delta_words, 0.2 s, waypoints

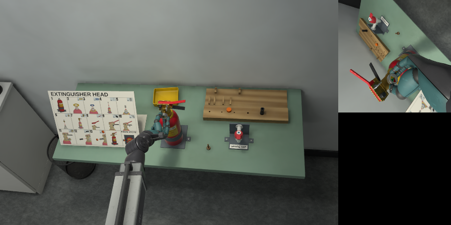R -223 1289 821, 17 1 99, 31 95 -6, 24, tips 10 29 121, 26 67 123, 5 68 123, -8 29 64, -17 31 56. Base. Camera 1557, -13 83 54, 99 15 0

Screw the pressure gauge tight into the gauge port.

R left 1 down 1 near 1 tipaway 0 open 1t500500500i500500500m500500500r500500499l501500500 B500500500
